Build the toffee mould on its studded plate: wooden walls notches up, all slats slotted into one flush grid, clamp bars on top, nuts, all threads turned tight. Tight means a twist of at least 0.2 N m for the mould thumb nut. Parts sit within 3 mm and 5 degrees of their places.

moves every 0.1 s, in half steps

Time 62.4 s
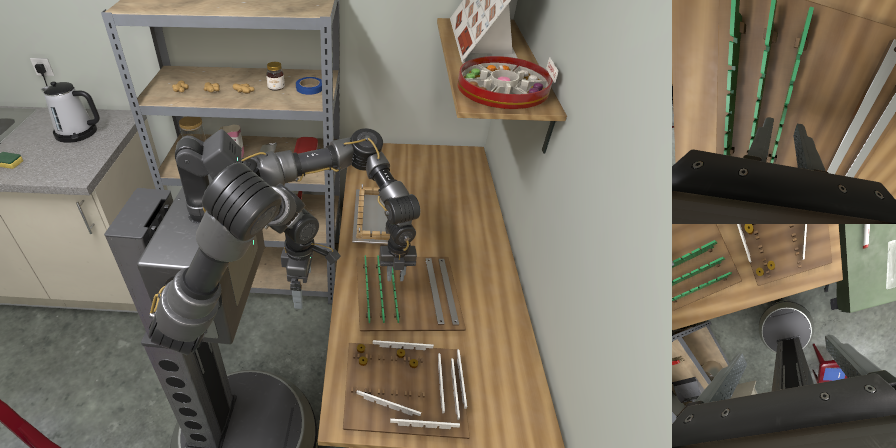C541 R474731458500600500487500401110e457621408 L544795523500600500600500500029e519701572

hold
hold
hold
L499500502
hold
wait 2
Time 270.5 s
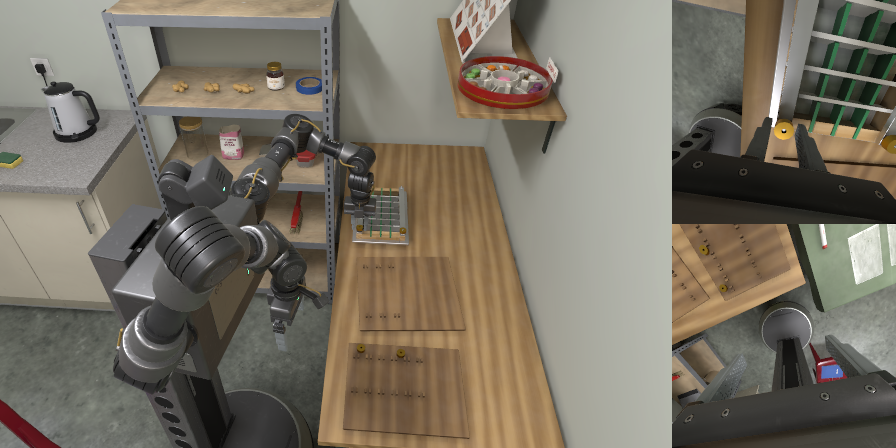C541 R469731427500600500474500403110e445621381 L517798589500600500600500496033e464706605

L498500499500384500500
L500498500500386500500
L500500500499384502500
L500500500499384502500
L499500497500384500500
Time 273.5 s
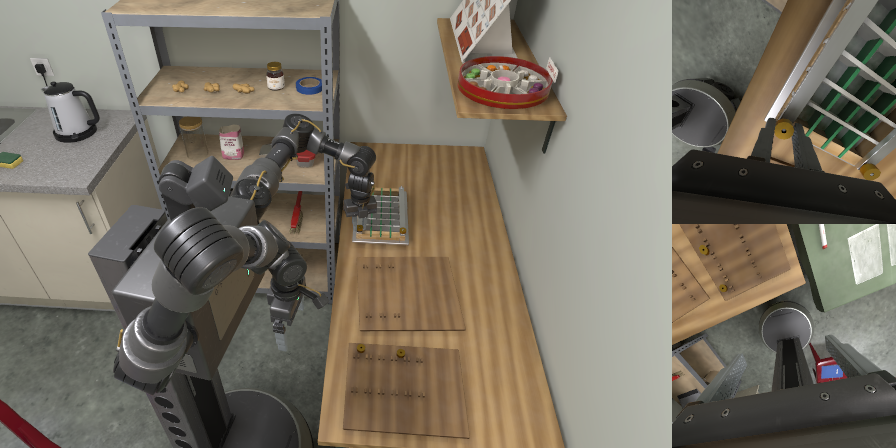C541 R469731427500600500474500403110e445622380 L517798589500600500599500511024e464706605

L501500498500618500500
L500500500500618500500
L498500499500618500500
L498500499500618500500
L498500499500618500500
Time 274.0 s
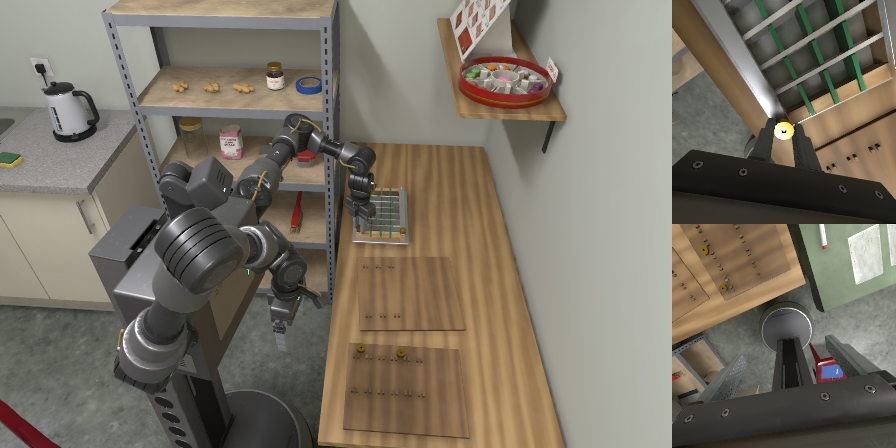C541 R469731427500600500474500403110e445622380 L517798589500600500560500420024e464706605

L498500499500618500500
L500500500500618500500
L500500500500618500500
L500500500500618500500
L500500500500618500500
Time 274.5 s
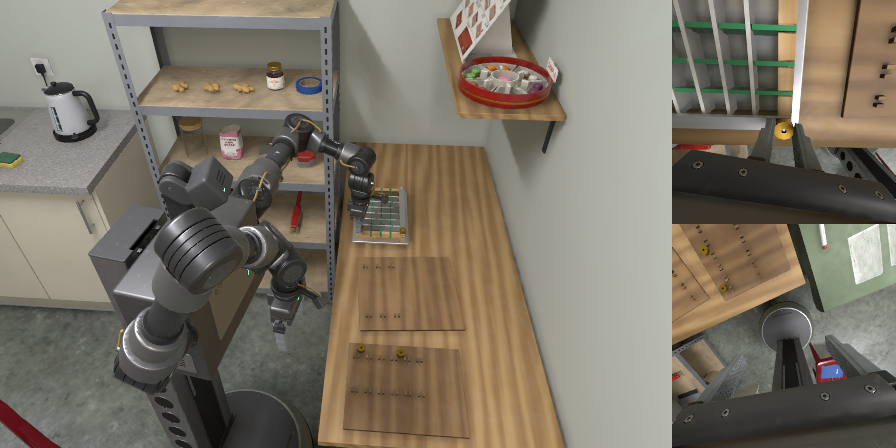C541 R469731427500600500474500403110e445622380 L517798588500600500461500408024e464706605

L500500500500618500500
L500500500500618500500
L500500500500620500500
L500500500500616500500
L500500500500602500500
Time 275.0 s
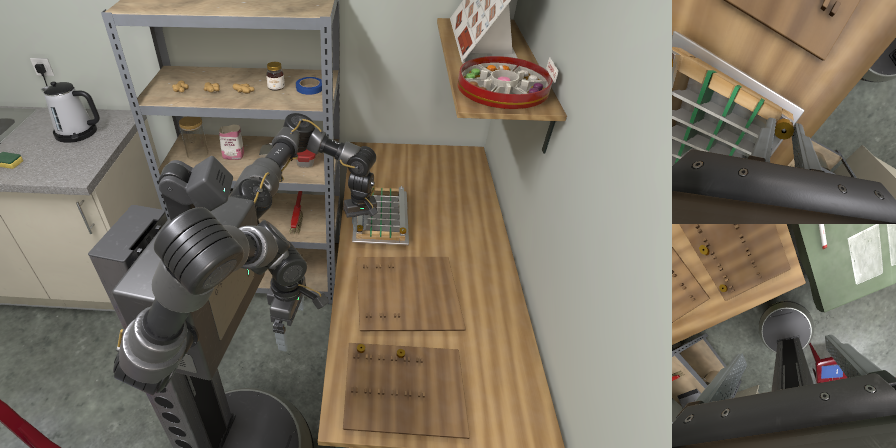C541 R469731427500600500474500403110e445622380 L517798588500600500401500485024e464706605

L500500500500582500500
L500500500500548500500
hold
hold
hold
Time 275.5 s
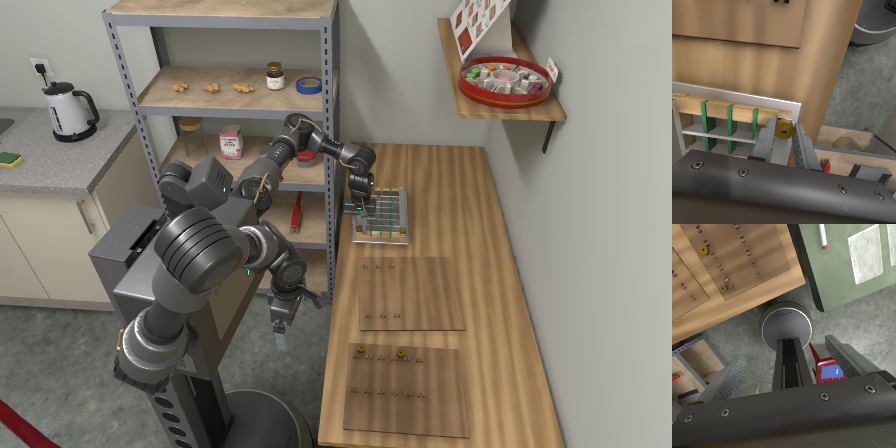C541 R469731427500600500474500403110e445622380 L517798588500600500401500514024e464705605

L500500500500478500510
L500500500500454500509
L500500500500422500500
L498498499500400500500
L498498499500388500500
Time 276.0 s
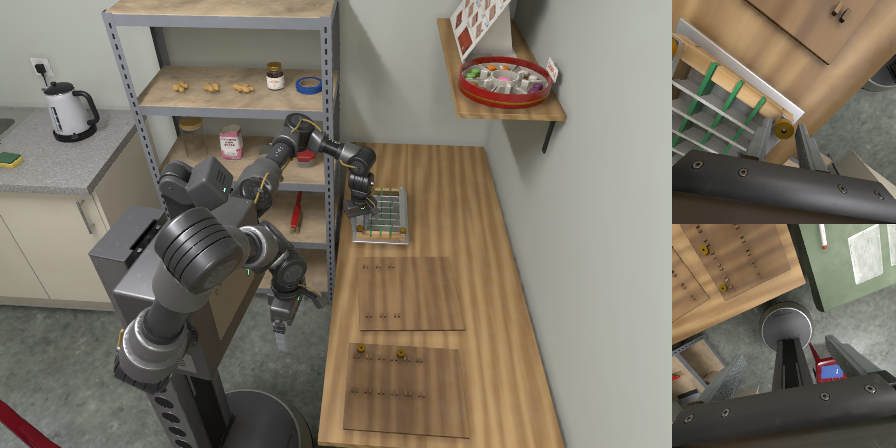C541 R469731427500600500474500403110e445622380 L517798588500600500410500457033e464705605

L500498500500384500500
L501500498500384500500
L501500498500384500500
L500500500500386500500
L500500500500384500500
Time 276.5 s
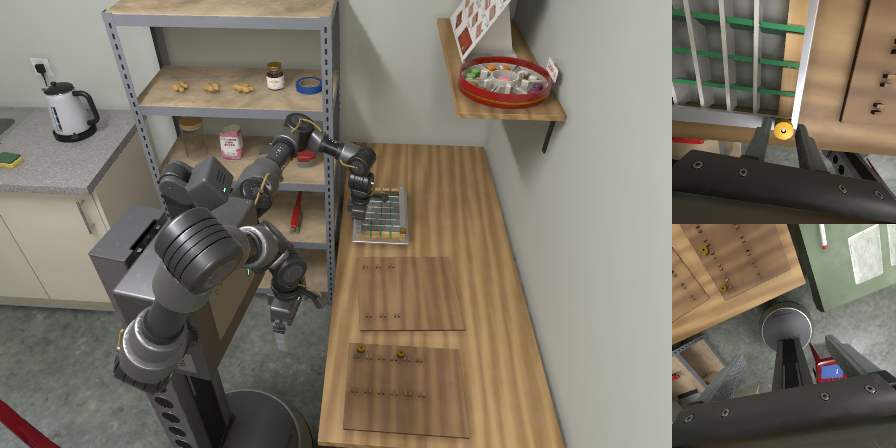C541 R469731427500600500474500403110e445622380 L517798588500600500489500401033e464705605

L500500500500386500500
L500500500500384500500
L500498500500384500500
L500498500500384500500
L498500499500386500500
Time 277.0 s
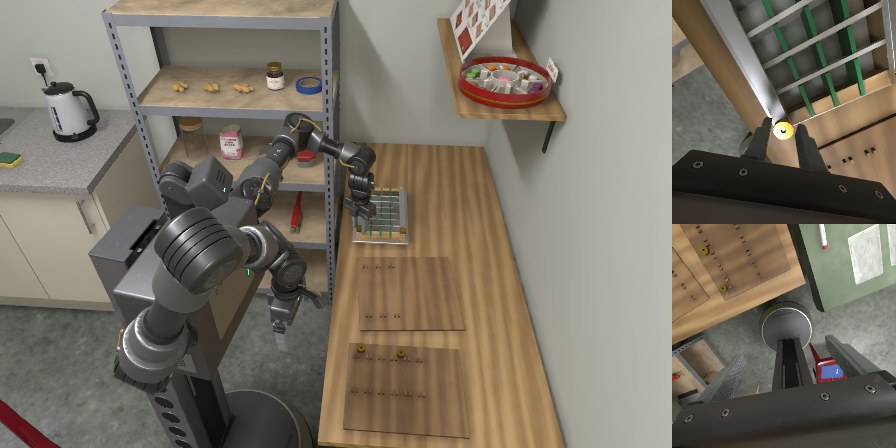C541 R469731427500600500474500403110e445622380 L518798588500600500579499439033e464705605

L498500499500384500500
L500500500500384500500
L500498500500386500500
L500500500499386502500
L500500500499386502500
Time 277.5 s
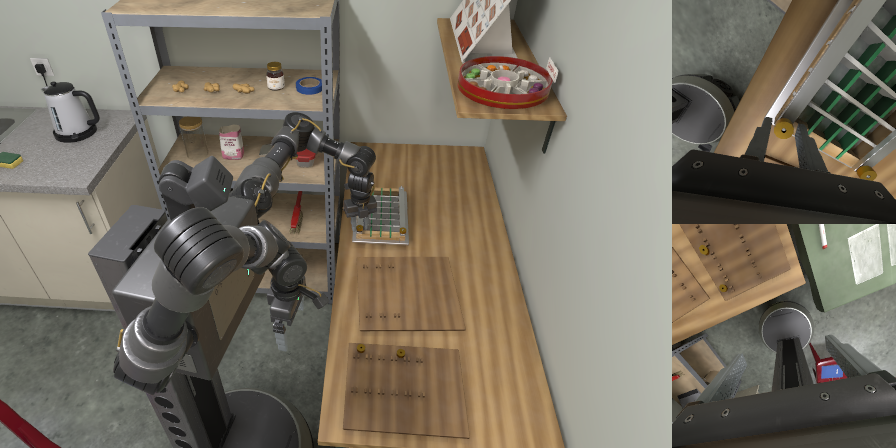C541 R469731427500600500474500403110e445622380 L517798589500600500594500535033e464705605

L500500500500386500500
L498500499500386500500
L498498499500386500500
L500498500500384500500
L500500500500384500500
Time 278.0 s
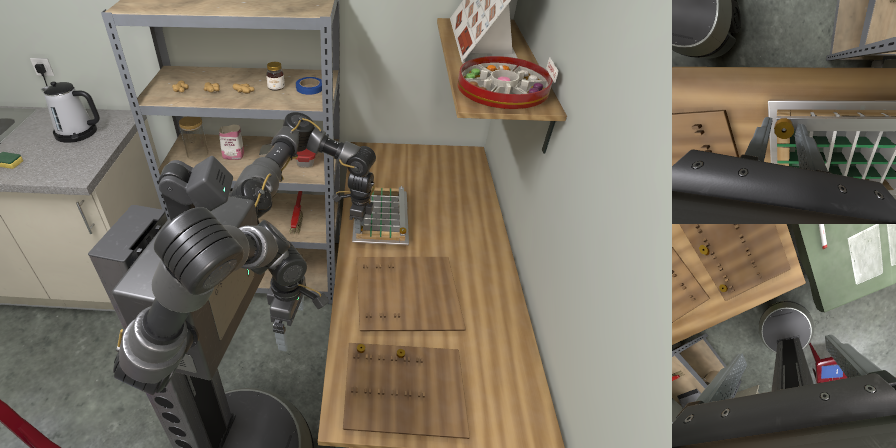C541 R469731427500600500474500403110e445622380 L517798589501600500520500598033e464705605

L500500500500384500500
L500500500500384500500
L500500500500388500500
L498500499498400499500
L499498497498420499500
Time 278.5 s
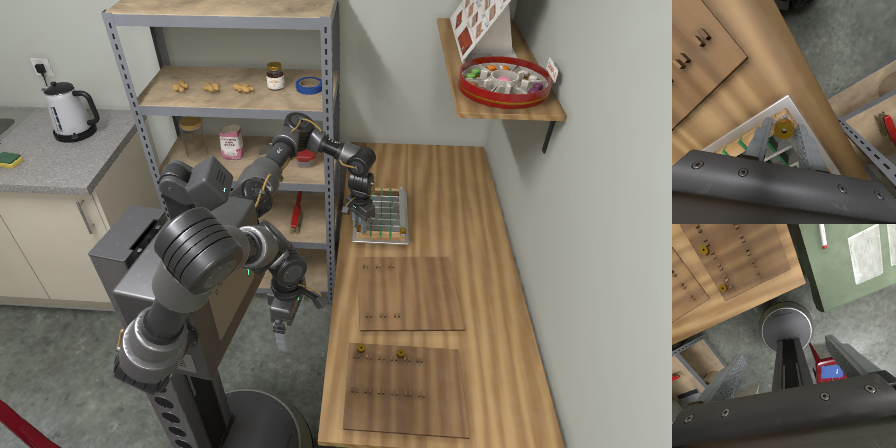C541 R469731427500600500474500403110e445622380 L517798589501600500432500573033e464705605

L500498500500452500500
hold
L500500500
hold
L498500499500502500467
L500500500500516500500
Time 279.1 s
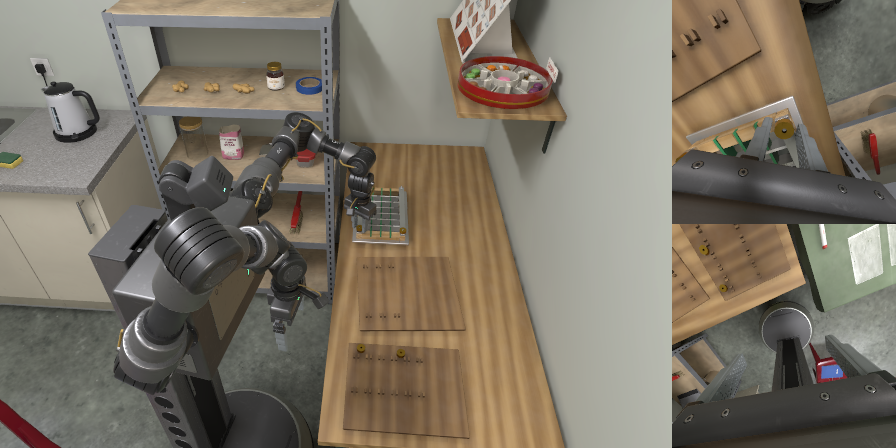C541 R469731427500600500474500403110e445622380 L517798588500600500423500564033e464705605

L500500500500536500500
L500500500500562500500
L500500500500584500500
L500500500500602500500
L500500500500612500500
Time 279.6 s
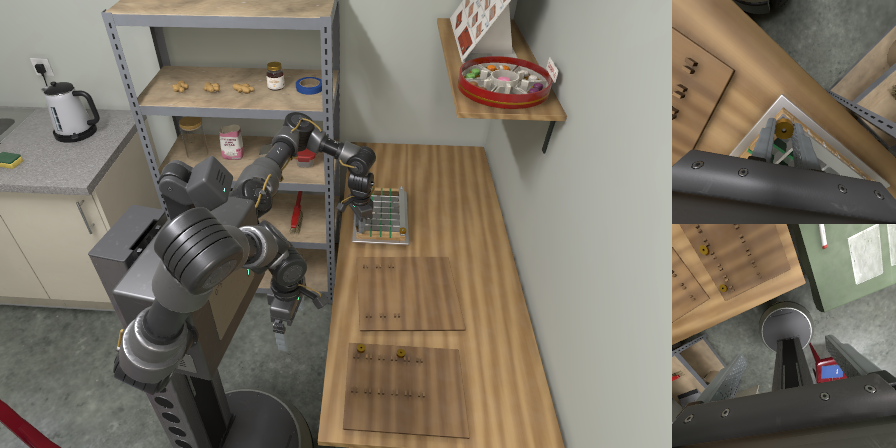C541 R469731427500600500474500403110e445622380 L517798589500600500462500592023e464705605

L500500500500616500500
L500500500500618500500
L500500500500618500500
L500500500500618500500
L500500500500618500500
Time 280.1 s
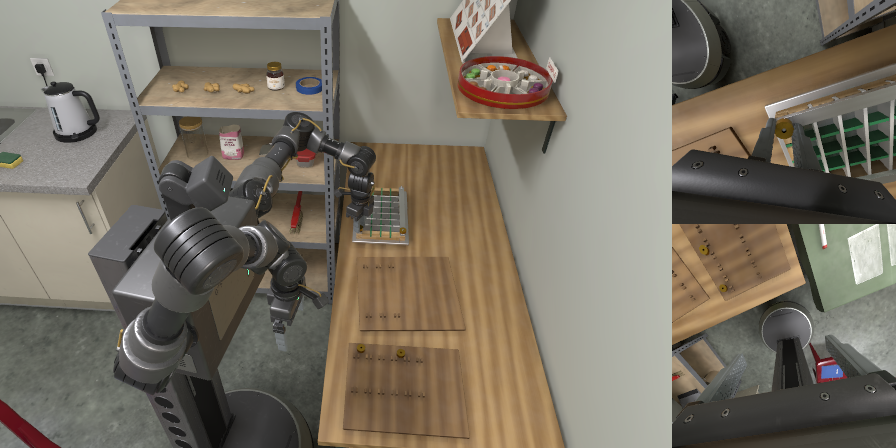C541 R469731427500600500474500403110e445622380 L517798588500600500567500574023e464705605

L500500500500618500500
L500500500500618500500
L500500500501618498500
L500500500501618498500
L500500500501618498500
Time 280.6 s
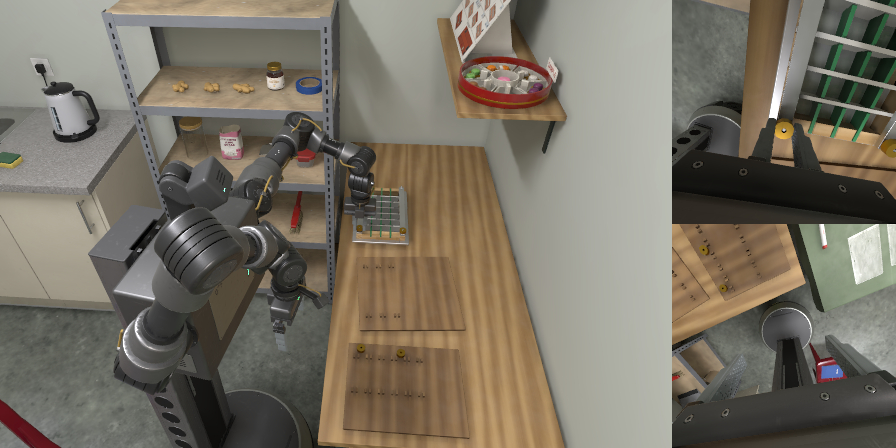C541 R469731427500600500474500403110e445622380 L517798588500600500598500479023e464704605

L500500500500618500500
L500500500500620500500
L500500500500618500500
L500500500500618500500
L500500500500618500500
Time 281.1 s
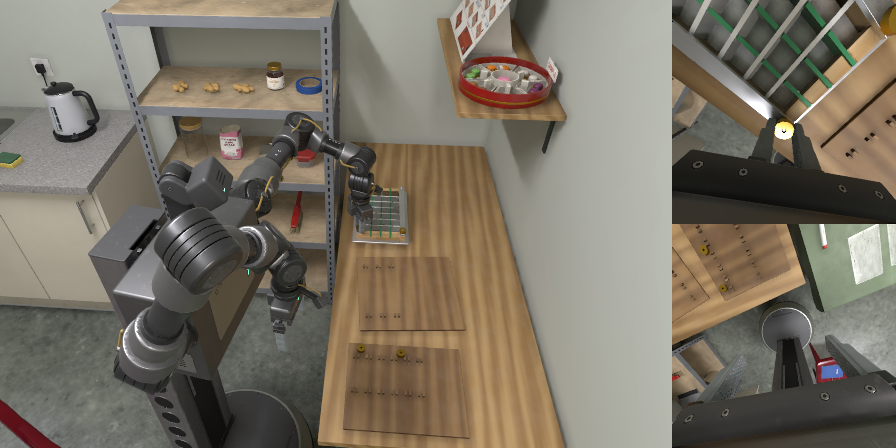C541 R469731427500600500474500403110e445622380 L517798589500600500532500405023e465704605

L500500500500618500500
L500500500500618500500
L500500500500618500500
L500500500498618499500
L500500500498618499500
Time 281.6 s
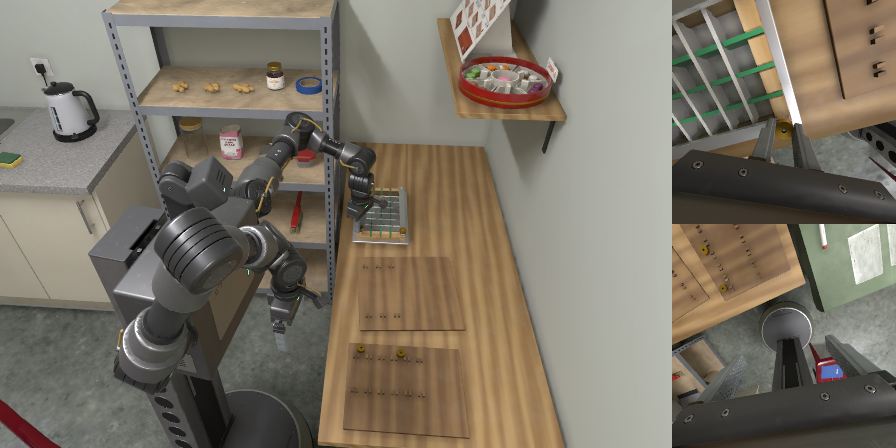C541 R469731427500600500474500403110e445622380 L517798589500600500435500424023e465704605

L500500500500618500500
L501500498500616500500
L501500498500602500500
L501500498500584500500
L500500500500548500500
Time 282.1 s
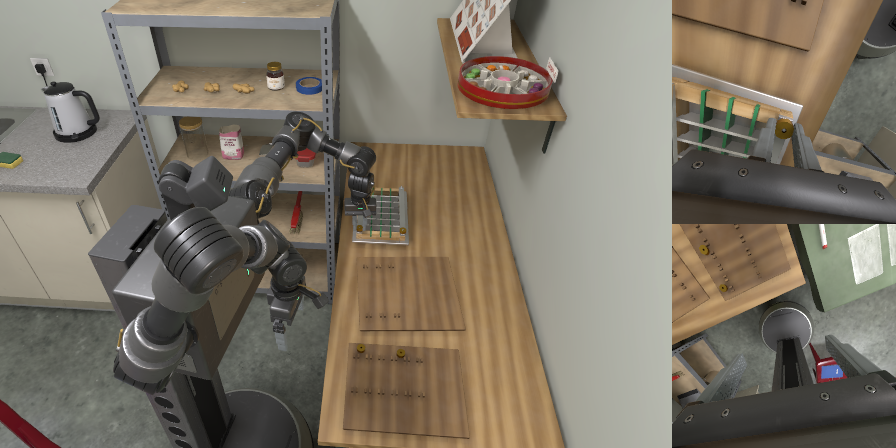C541 R469731427500600500474500403110e445622380 L517798589500600500400500507023e465704605

hold
hold
L500500500500500500500
L500500500500498500510
L500500500500478500500
L500500500500454500500
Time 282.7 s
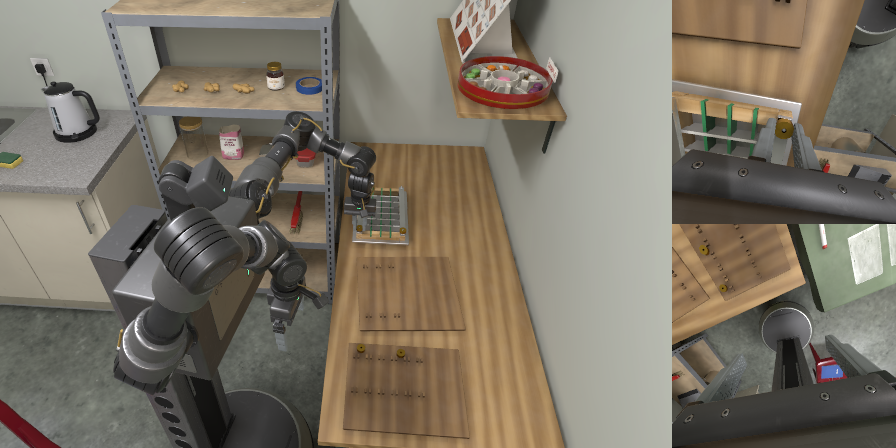C541 R469731427500600500474500403110e445622380 L517798589500600500400500510025e465704605

L500500500500424500500
L501498498500400500500
L499498497500388500500
L498500499500386500500
L500500500500384500500
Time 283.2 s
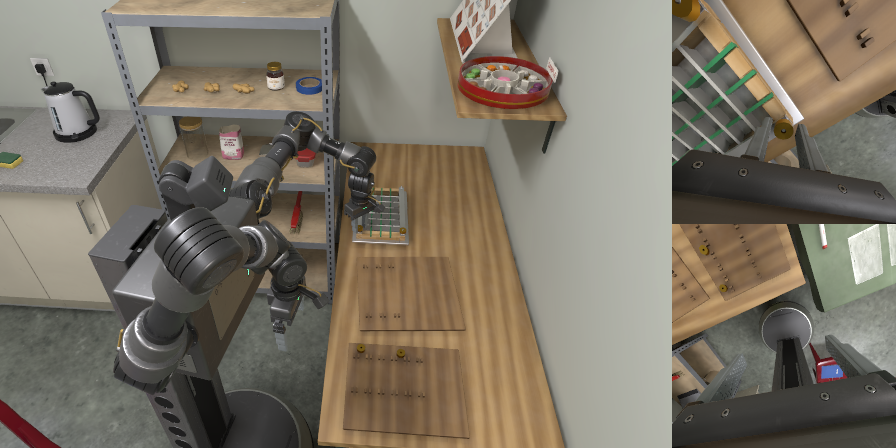C541 R469731427500600500474500403110e445622380 L517798588500600500420500440033e465704605

L500500500500384500500
L500500500500386500500
L500500500500384500500
L500498500500384500500
L498498499500386500500
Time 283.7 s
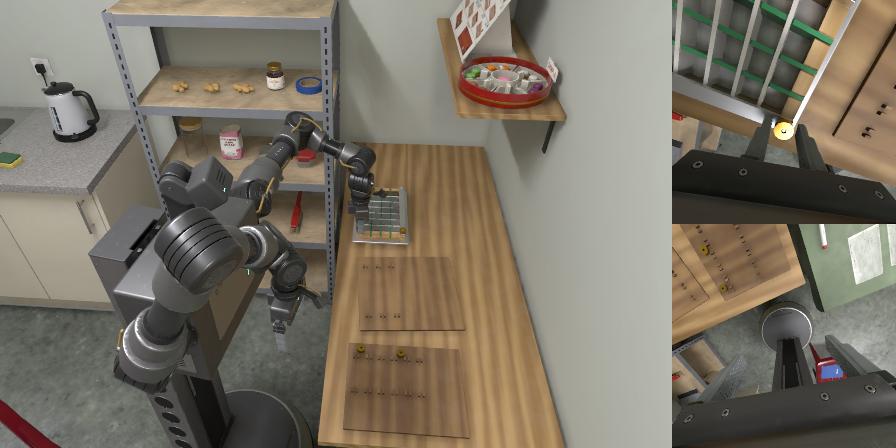C541 R469731427500600500474500403110e445622380 L517798588500600500519500402033e465704605

L498500499500384500500
L500500500500384500500
L500500500500384500500
L500500500500384500500
L500500500499386502500
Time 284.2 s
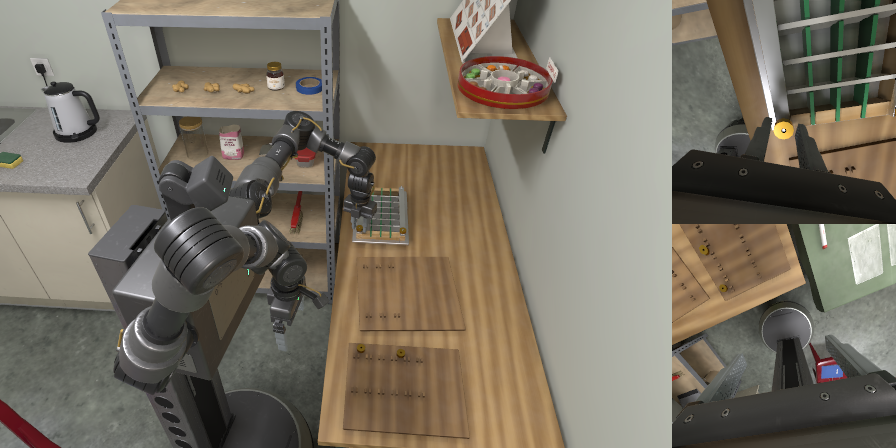C541 R469731427500600500474500403110e445622380 L517798588501600500593499464033e464703605

L500500500499384502500
L500498500500384500500
L498498499500384500500
L498500499500386500500
L498500499500386500500
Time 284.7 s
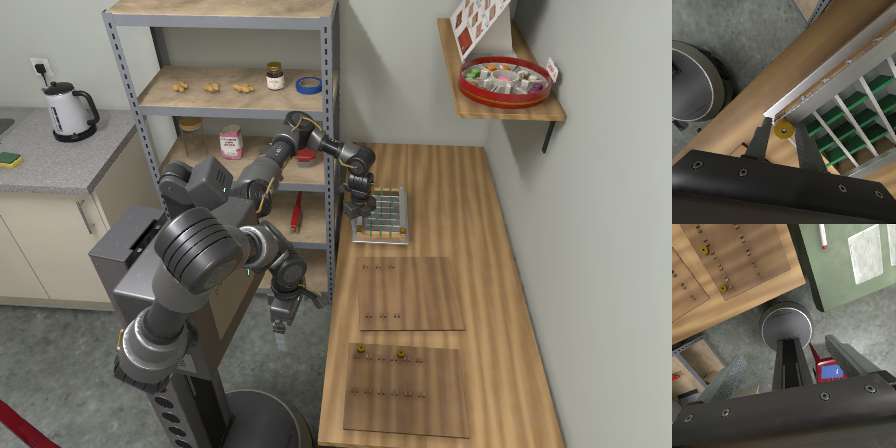C541 R469731427500600500474500403110e445622380 L517798589500600500585500552033e464703605

L500500500500384500500
L500500500499384502500
L501500498499384502500
L501500498500384500500
L500498500500384500500
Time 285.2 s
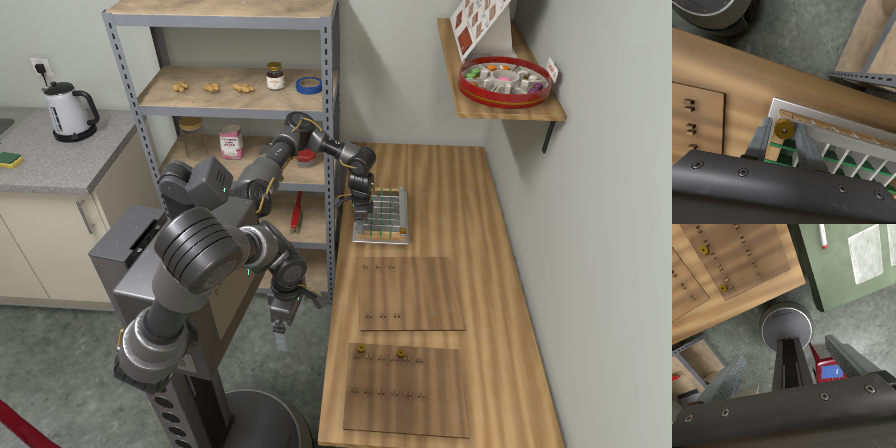C541 R469731427500600500474500403110e445622380 L517798588500600500491500600033e465704605

L500498500500386500500
L500498500500400500500
L500500500500420500500
L500500500500454500500
hold
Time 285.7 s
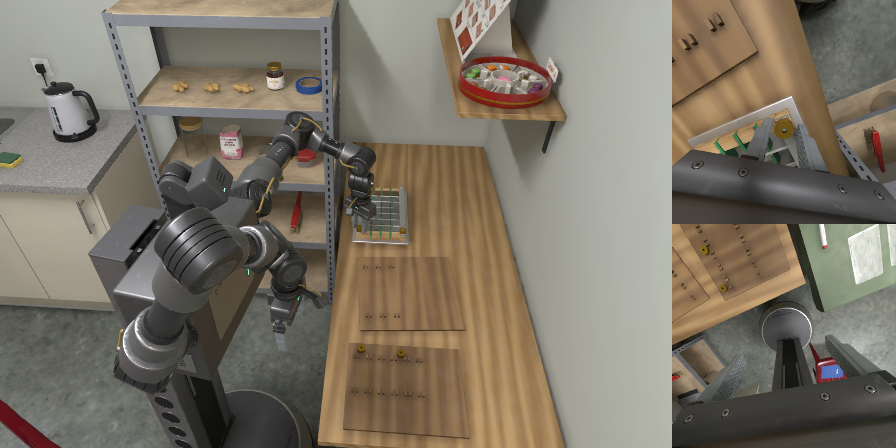C541 R469731427500600500474500403110e445622380 L517798589500600500424500565033e465704605

hold
L498500499500500500500
hold
hold
L500498500500516500467
L500498500500536500500
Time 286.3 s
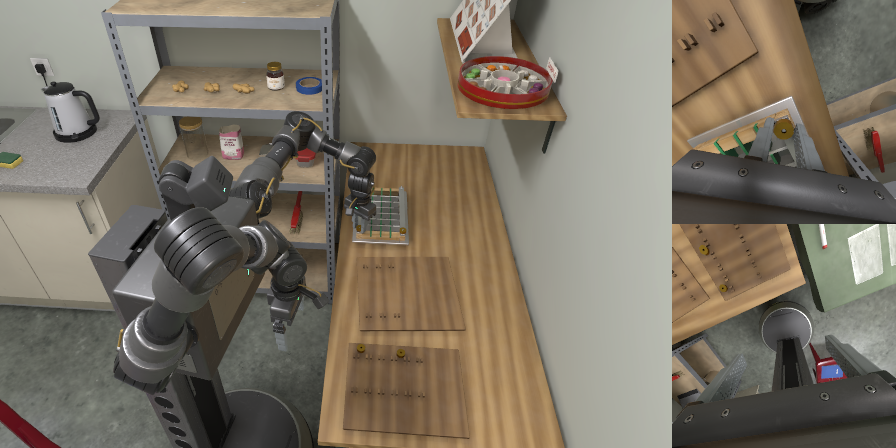C541 R469731427500600500474500403110e445622380 L517798588500600500428500569025e465704605

L500500500500564500500
L500500500500584500500
L500500500500602500500
L500500500500612500500
L500500500500616500500
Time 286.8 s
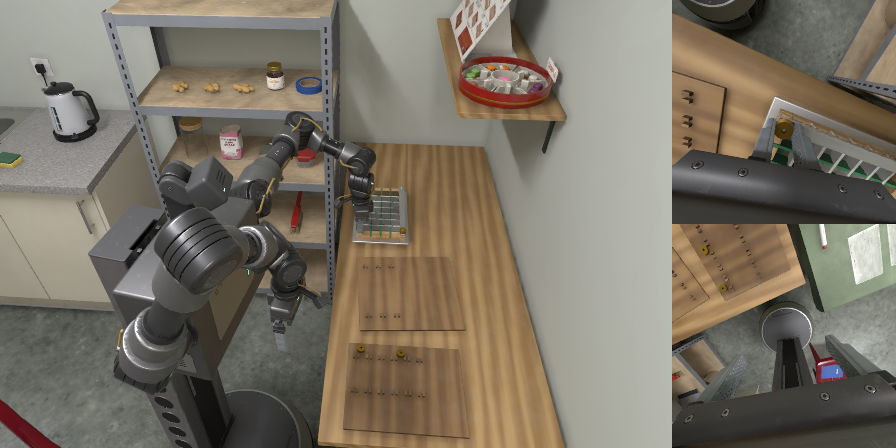C541 R469731427500600500474500403110e445622380 L517798589500600500502500600023e465704605

L500500500500618500500
L501500498500618500500
L501500498500618500500
L501500498500618500500
L500500500500618500500
